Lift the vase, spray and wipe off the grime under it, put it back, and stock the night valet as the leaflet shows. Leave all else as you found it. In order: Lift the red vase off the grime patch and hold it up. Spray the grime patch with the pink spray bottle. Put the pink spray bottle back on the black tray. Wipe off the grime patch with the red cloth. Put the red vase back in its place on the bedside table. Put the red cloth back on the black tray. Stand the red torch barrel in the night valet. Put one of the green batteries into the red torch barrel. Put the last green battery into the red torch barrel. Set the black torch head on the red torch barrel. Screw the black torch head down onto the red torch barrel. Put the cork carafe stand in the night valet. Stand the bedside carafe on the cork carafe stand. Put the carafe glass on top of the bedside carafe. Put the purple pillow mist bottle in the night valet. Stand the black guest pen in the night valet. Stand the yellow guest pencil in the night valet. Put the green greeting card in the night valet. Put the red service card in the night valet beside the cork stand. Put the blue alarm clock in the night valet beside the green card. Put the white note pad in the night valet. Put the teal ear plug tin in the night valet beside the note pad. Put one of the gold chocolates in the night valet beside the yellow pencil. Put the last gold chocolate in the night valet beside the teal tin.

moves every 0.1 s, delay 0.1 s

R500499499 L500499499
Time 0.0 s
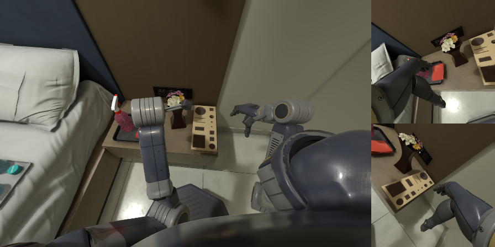C555 R553620335500600500469500595096t515488623i521606624m504606625r487607622l472604602e562627263 L467610329500600500531500405096t515512623i521394624m504394625r487393622l472396602e482613251 E482555

B502505495
B507517482
L498500499 B513531467
B518541456
B520545452
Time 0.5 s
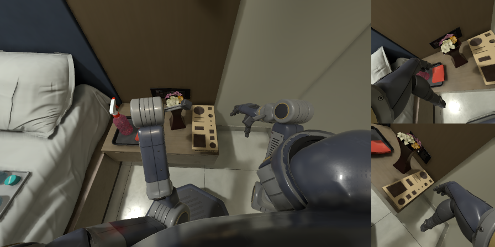C555 R552620335500600500469500595096t515488623i521606624m504606625r487607622l472604602e563627265 L467609329500600500531500405096t515512623i521394624m504394625r487393622l472396602e484613251 E482555

L500500500 B519542455
B515532465
B508517480
hold
hold
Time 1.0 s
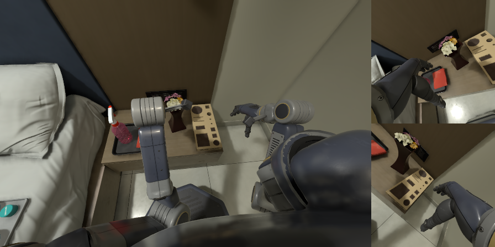C555 R554620335500600500469500595096t515488623i521606624m504606625r487607622l472604602e563627263 L468610329500600500531500405096t515512623i521394624m504394625r487393622l472396602e484613251 E482555

hold
hold
hold
hold
hold
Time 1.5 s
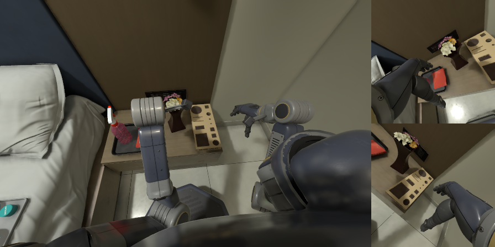C555 R553620335500600500469500595096t515488623i521606624m504606625r487607622l472604602e562627263 L467610329500600500531500405096t515512623i521394624m504394625r487393622l472396602e483613251 E482555

E502500
E518499
E543498
E564497
E567497
E548498
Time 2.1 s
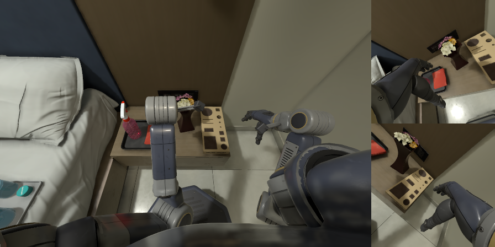C555 R567620326500600500483500599096t515488623i521606624m504606625r487607622l472604602e566627253 L482610332500600500517500401096t515512623i521394624m504394625r487393622l472396602e485613252 E490555

hold
hold
hold
hold
hold
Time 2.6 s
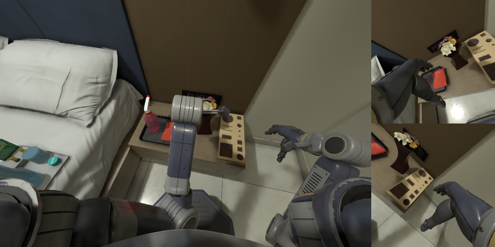C554 R581620312500600500500500600096t515488623i521606624m504606625r487607622l472604602e568627241 L498610332500600500500500400096t515512623i521394624m504394625r487393622l472396602e488613253 E500554

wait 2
R499503499e500504500 L499503499e500504500
R499510499e500511500 L499510499e500510500
R499517500e500517500 L500517500e500517500
R500522500e496521500 L500523500e498522499
R500524499e494522500 L499524499e497523499
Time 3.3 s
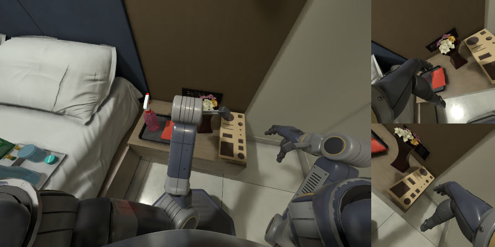C554 R581621312500600500500500600096t515488623i521606624m504606625r487607622l472604602e567626240 L498610333500600500500500400096t515512623i521394624m504394625r487393622l472396602e488612253 E500554

R499522499e496522500 L499522499e498522499
R499520500e498521500 L499521499e499521500
R499518500e501519500 L500519499e500519500
R500518499e501519500 L500518500e501518500
R500518499e501519500 L500518500e501519500
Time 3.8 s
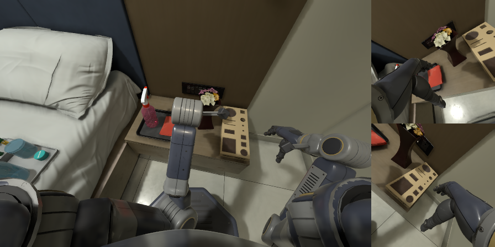C554 R581622312500600500500500600096t515488623i521606624m504606625r487607622l472604602e565627240 L498612332500600500500500400096t515512623i521394624m504394625r487393622l472396602e487613253 E500554

R499518500e502519500 L499518499e501519501
R499514500e507518500 L499515499e503517502
R499508499e510512501 L499508500e504511503
hold
R500499499
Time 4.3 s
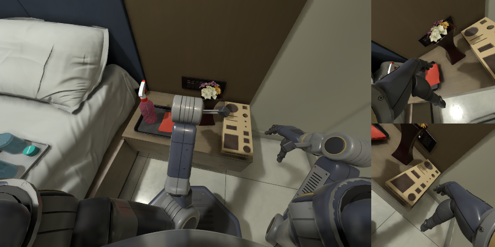C554 R581620312500600500500500600096t515488623i521606624m504606625r487607622l472604602e568627241 L498610333500600500500500400096t515512623i521394624m504394625r487393622l472396602e488613253 E500554

hold
hold
L499499499500500499500
L497497502500500492500
L495495505501499485500
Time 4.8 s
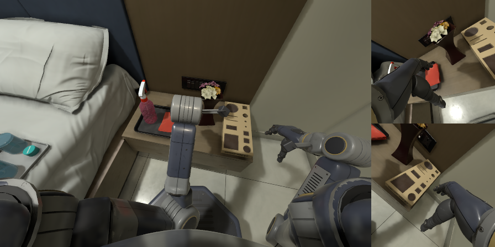C554 R581620312500600500500500600096t515488623i521606624m504606625r487607622l472604602e568627241 L498609333502600500500500400096t515512623i521394624m504394625r487393622l472396602e488613254 E500554

L493495506501499482500
L493495506500500482500
L494495506500500482500
L494495506501499482500
L493495505501499482500
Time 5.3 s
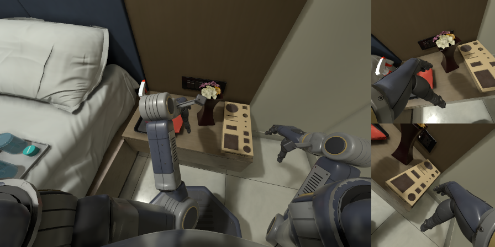C554 R581620312500600500500500600096t515488623i521606624m504606625r487607622l472604602e568627241 L496607336535594501501500400096t515512623i521394624m504394625r487393622l472396602e489613256 E500554

L493495505501499482500e503497503
L494495506501499482500
L495496506500500482500
L494497506500499482500
L494497505500499481500
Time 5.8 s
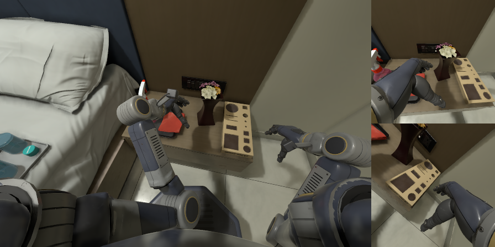C554 R581620312500600500500500600096t515488623i521606624m504606625r487607622l472604602e568627241 L494603340565576502502501400096t515512623i521394624m504394625r487393622l472396602e490612258 E500554

L494496505501500482500
L494496506501499482500
L495497506500499482500e505494504
L496497505500499483500e506492505
L497497503501500489500e503496503
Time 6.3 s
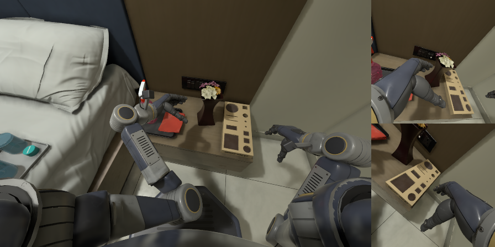C554 R581620312500600500500500600096t515488623i521606624m504606625r487607622l472604602e568627241 L492601343587549503504500400096t515512623i521394624m504394625r487393622l472396602e491610261 E500554

L498499501500500495500
L499500500
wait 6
L499499499
hold
hold
